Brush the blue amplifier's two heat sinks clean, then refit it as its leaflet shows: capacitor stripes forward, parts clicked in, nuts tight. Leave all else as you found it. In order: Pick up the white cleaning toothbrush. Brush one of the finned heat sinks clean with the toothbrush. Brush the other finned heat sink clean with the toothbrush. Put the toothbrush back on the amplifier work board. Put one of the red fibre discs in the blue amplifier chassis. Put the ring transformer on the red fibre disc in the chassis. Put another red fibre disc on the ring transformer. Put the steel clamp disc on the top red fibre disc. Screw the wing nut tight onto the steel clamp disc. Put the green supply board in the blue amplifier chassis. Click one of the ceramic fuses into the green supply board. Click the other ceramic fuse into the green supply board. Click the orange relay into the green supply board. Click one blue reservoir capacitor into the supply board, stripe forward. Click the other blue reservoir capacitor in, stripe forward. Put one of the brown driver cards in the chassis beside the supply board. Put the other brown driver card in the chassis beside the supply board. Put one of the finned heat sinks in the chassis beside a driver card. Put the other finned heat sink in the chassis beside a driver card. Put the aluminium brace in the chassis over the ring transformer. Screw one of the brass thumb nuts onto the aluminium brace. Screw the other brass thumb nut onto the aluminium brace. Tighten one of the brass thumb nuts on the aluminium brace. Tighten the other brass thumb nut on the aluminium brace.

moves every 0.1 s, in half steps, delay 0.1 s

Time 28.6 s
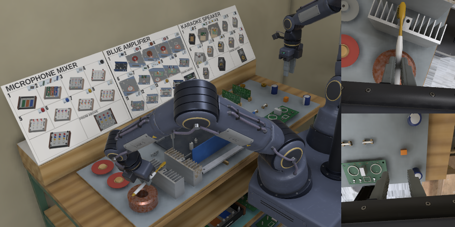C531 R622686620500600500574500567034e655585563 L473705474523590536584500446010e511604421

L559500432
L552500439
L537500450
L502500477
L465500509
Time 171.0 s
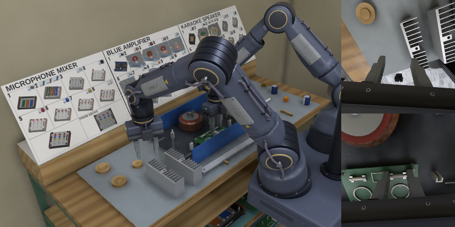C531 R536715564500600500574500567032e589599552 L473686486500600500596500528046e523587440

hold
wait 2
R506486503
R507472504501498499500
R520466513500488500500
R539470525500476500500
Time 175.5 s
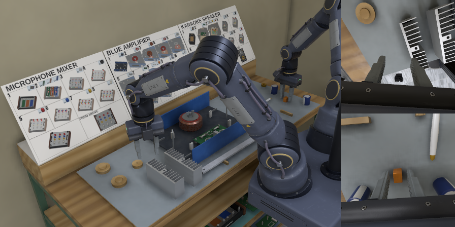C531 R624720625500600500432500573032e651601583 L474686486500600500596500528046e523587440

R501498499500502500468
hold
hold
hold
hold
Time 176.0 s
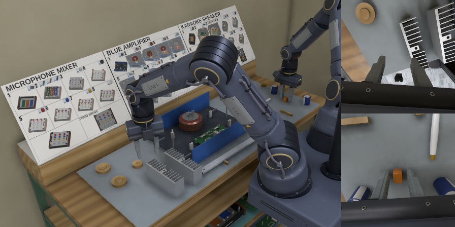C531 R624720625500600500433500574026e651601583 L474686486500600500596500528046e523587440

hold
hold
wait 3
R501486499
R498472496
R484464485
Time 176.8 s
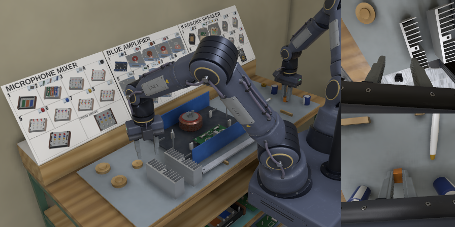C531 R624720625500600500433500574015e651601583 L474686486500600500596500528046e523587440

R463466472
R435468452
R412472436
R399476427
R391480420
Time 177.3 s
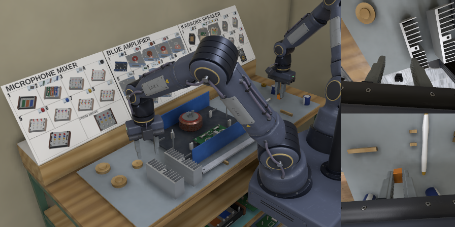C531 R611711616500600500433500574015e647594577 L474686486500600500596500528046e523587440

R390484419
R391486420
R393488422
R390488419
R391490420
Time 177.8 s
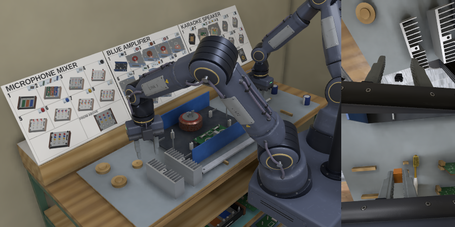C531 R585707597500600500433500574015e632592573 L473686486500600500596500528046e523587440

R391492420
R391494420
R391496420
R393498422501500501500
R396500424
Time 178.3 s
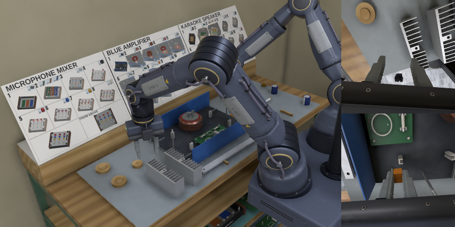C531 R553706574500600500433500574015e611594568 L473686486500600500596500528046e523587440

R406506431
R424512444
R453516466
R479518484
R496512496
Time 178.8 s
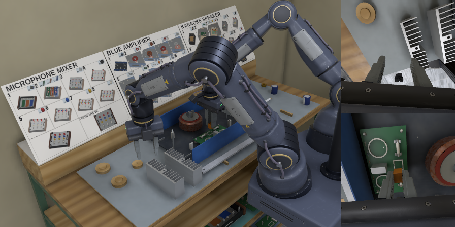C531 R531708558500600500433500574015e593602561 L473686486500600500596500528046e523587440

hold
hold
hold
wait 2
R506498503
hold
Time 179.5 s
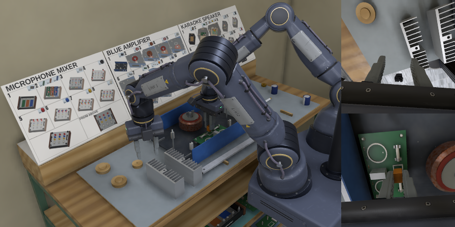C531 R529710557500600500433500574015e591603560 L473686486500600500596500528046e523587440

hold
hold
R501502499
R501504499
R501506501
R501508501
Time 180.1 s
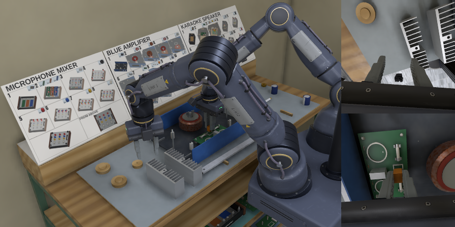C531 R530710557500600500433500574015e591603561 L473686486500600500596500528046e523587440

R503510500
R503508500
hold
hold
hold
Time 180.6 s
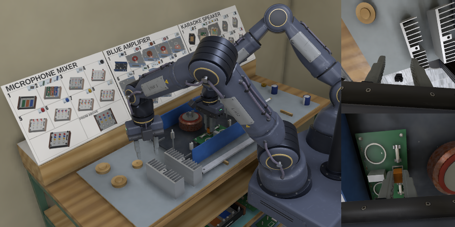C531 R530713558500600500433500574015e590604561 L473686486500600500596500528046e523587440

hold
R501500499
R501506499
R503510500
R503512500
R503514500
R503518500
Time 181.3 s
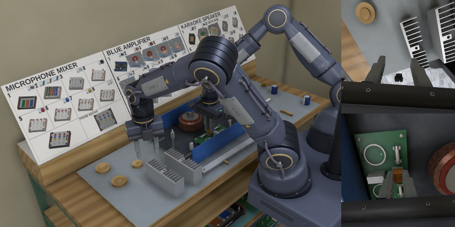C531 R529714557500600500433499574015e590604561 L473686486500600500596500528046e523587440

R503520500
R503520500
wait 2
R504510501
R504502501500500500510
R504500501500500500509
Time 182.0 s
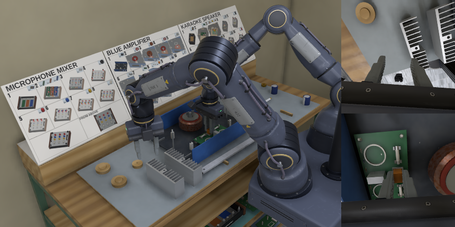C531 R529714557500600500433500574015e589605561 L473686486500600500596500528046e522587440

R503498500
hold
hold
hold
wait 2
R503486500
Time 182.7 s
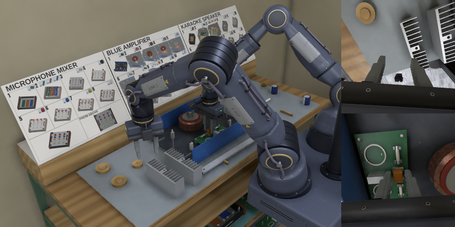C531 R529714557500600500433500574024e590605561 L473686486500600500596500528046e523587440

R504468501
R513444509500504500500
R527430524500510500522
R551432551500516500500
R573446574500520500500
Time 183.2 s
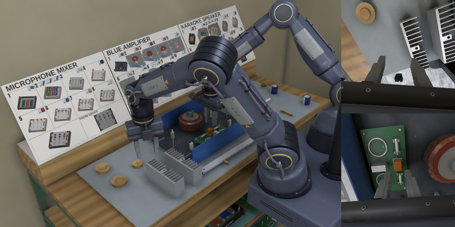C531 R532703560500600500435500576024e596599561 L473686486500600500596500528046e523587440

R588462588500522500500
R591476590500522500500
R594484593500524500500
R594490593500522500500
R589494589500520500500
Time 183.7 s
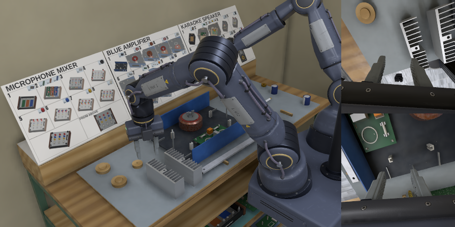C531 R553694582499600500452499588046e617591566 L473686486500600500596500528046e523587440

R589498592500522500500
R594502593499522499500
R595504594501522499500
R591508593501522499500
R588510591500520500500
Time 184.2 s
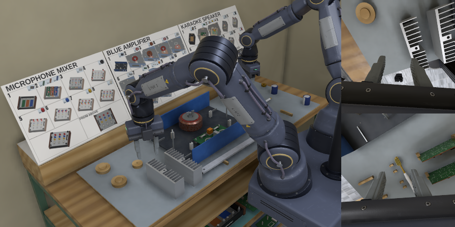C531 R577694607500600500470500595046e631590571 L473686486500600500596500528046e523587440

R592512592500522500500
R592514592500522500500
R592518592501522499500
R589522589500524500500
R578522578501522501500
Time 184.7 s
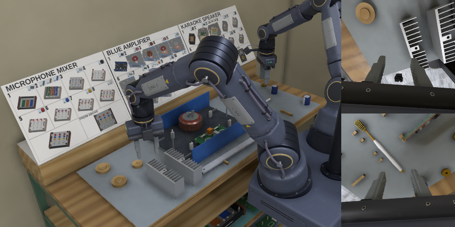C531 R601698631500600500489500599046e638595578 L474686486500600500596500528046e523587440

R567522566503520500500
R548522546501514499500
R525518526500508500500
R510510509
hold
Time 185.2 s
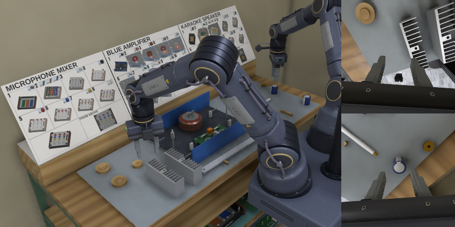C531 R615703646500600500504500600046e641603586 L474686486500600500596500528046e523587440

hold
hold
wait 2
R500498497
R498498496
hold
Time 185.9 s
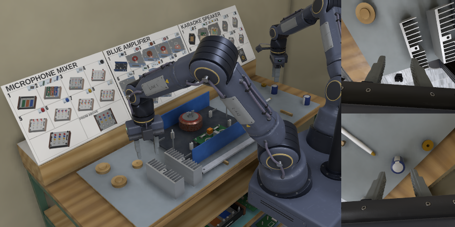C531 R616704647500600500505500600046e641603586 L474686486500600500596500528046e523587440

hold
hold
R501508499
R501520499
R501534499
R501542499
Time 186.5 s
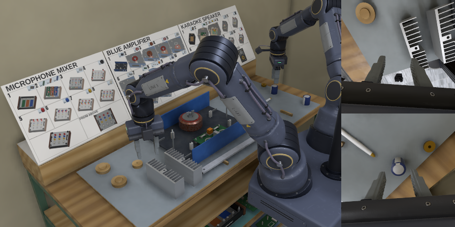C531 R615707647500600500505500600046e641604587 L474686486500600500596500528046e523587440

R501542499
R501536499
R501522499
R501512499
R501504499
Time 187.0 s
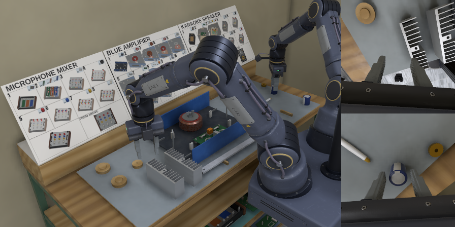C531 R615716647500600500505500600046e640609590 L474686486500600500596500528046e523587440

hold
hold
R500498497500500500460
R500498497500500500460
R501498499500500500460
hold
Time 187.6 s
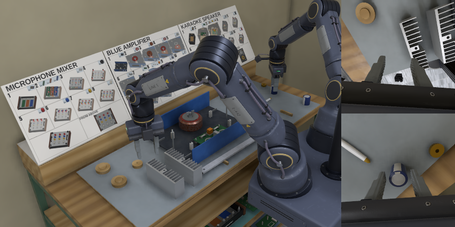C531 R615717647500600500505500600046e640609590 L474686486500600500596500528046e523587440

R501498499500500500467
hold
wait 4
R501486499
R498472496
R488462484500506500500
